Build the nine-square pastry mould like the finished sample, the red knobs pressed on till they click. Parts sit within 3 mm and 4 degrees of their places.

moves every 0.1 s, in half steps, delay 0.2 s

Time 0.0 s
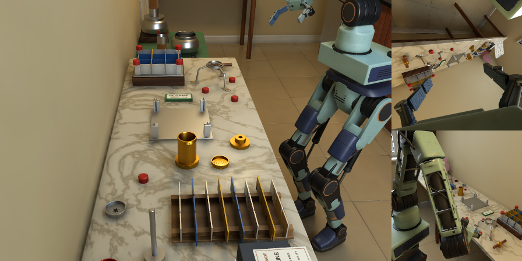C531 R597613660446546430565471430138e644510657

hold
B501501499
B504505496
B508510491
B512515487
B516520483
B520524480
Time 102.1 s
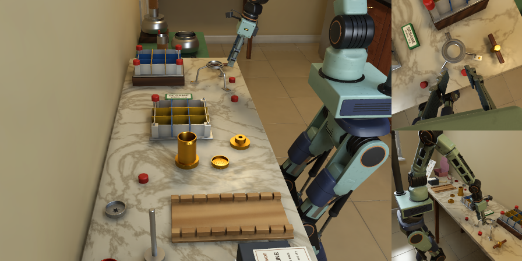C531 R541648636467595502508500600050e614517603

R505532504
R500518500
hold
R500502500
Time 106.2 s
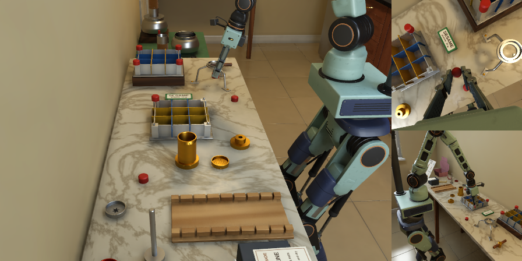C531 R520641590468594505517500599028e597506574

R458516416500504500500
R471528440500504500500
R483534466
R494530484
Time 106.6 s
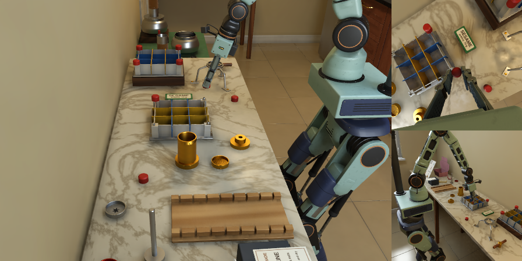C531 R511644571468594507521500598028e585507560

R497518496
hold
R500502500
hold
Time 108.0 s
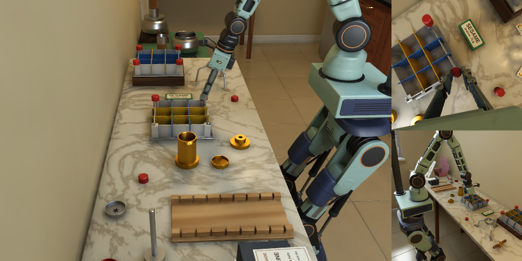C531 R510653568466594506521501598028e578511558

R510532498
hold
hold
R504522500
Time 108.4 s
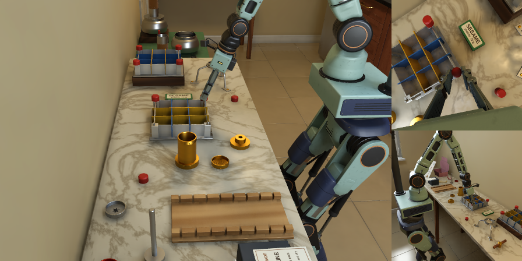C531 R510653568464593507521501598028e577511556

R503510499
R500502500
R497496501
R497494501
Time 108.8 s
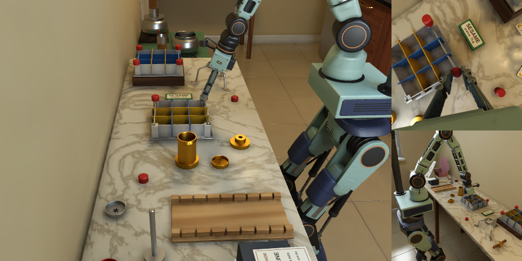C531 R510653568466594507521501598028e577511557

hold
hold
R498494499500500500522
hold
hold
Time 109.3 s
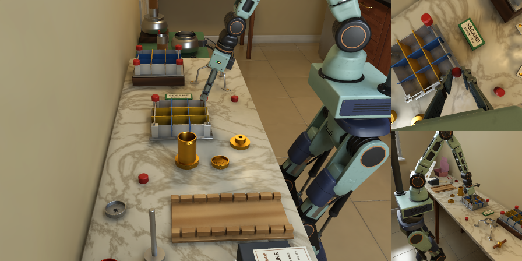C531 R510653568468594506521501598027e577511558

hold
R502502501
hold
hold
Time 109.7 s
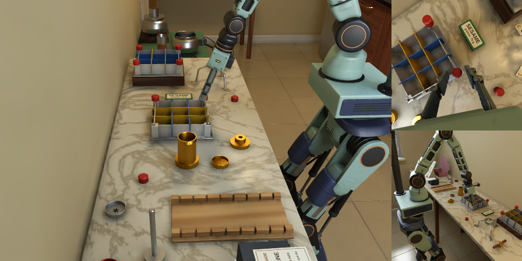C531 R509652568468594506521501598050e578511558

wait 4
R502502501
hold
hold
hold
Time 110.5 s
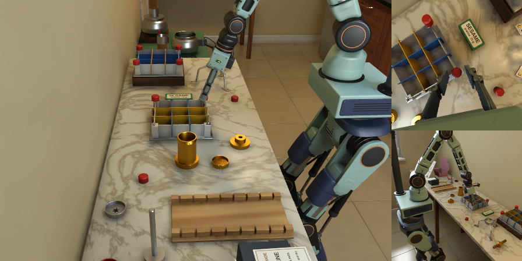C531 R510653568468594506521501598050e578511558

R500478500
R504458502500498500500
R522454515500486500500
R543468531500474500500
R555484543498468499500
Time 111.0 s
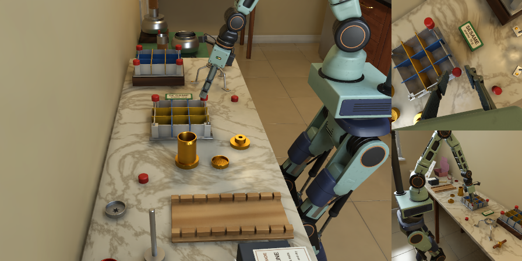C531 R510648568468594506520500598050e582509559

R560496546499466497500e555494566
R558500545499466497500e552498560
R558502545498464499500e554502563
R564504548500462500500e560506566
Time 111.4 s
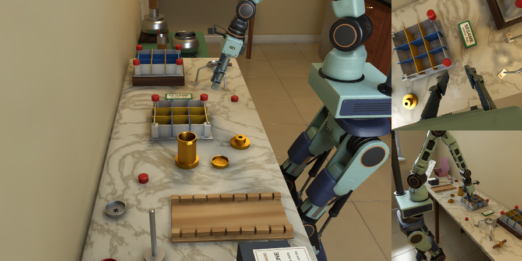C531 R521644577468595499499500600050e595506571

R561508549501464498500e558512565
R558524545501466498500e544522567
R549540541501470498500
R536550528499480497500
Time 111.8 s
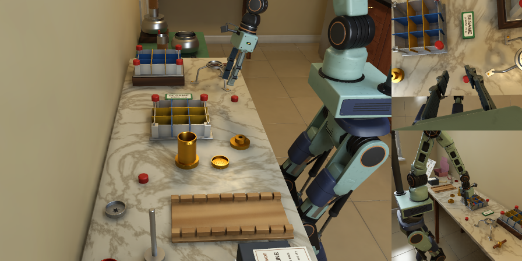C531 R535645588470595491469500595050e609508589

R519548516501490498500
R506534505
R502520501
hold
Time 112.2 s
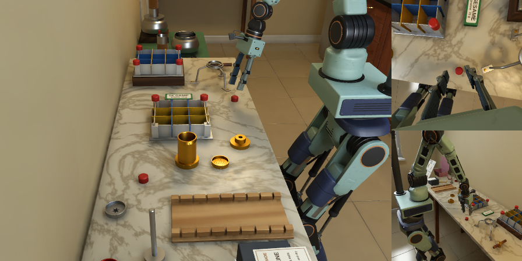C531 R541654593472595486457500590050e609513597

hold
R500500500500500500500
hold
hold
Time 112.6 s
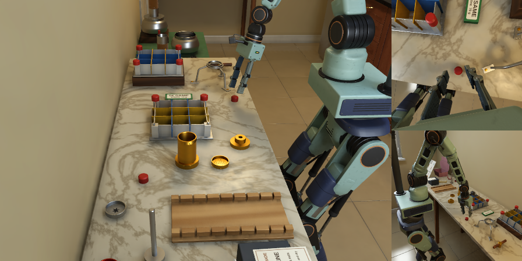C531 R542656593472595487457500590050e607514598

hold
R499518502
R498536504
R498544504
R499538502
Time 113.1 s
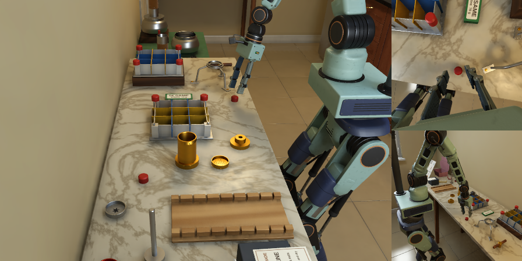C531 R542658593472595487457500590050e606515599

R500526500
R499512502
R500504500
hold
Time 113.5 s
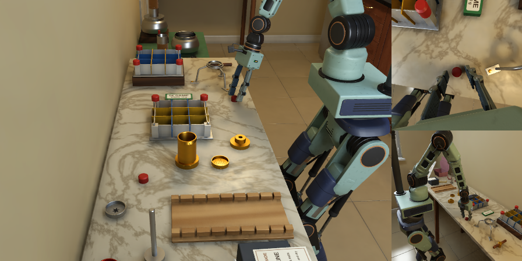C531 R541666593472595487457500590050e600520603

hold
R502500501500500500460
R500500500500500500460
R500500500500500500460
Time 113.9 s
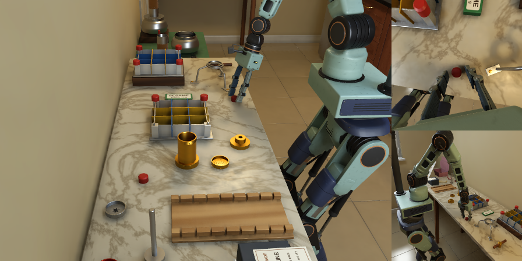C531 R541666593472595487457500590050e599520603

R500500500500500500460
hold
hold
hold
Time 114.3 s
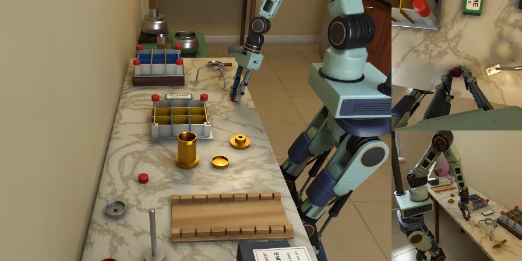C531 R541666593472595487457500590028e599520603

hold
R500476500
R500450500
R498424495
